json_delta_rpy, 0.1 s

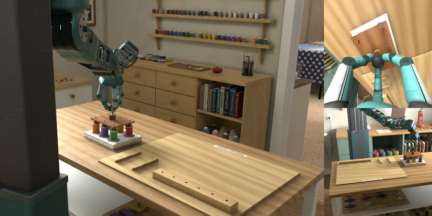R 629 211 985, 2 1 -100, 28 -96 -1, 25, tips 0 -20 152, 18 10 152, -19 11 152. Base. Camera -633 -582 1404, 88 39 -27, 42 -91 2

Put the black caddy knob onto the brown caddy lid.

{"arm": {"position": {"x": 0.5, "y": -0.2, "z": -3.2}, "grip": 0.07, "thumb": {"thumb_x": 0.0, "thumb_y": 1.0, "thumb_z": -0.9}}}
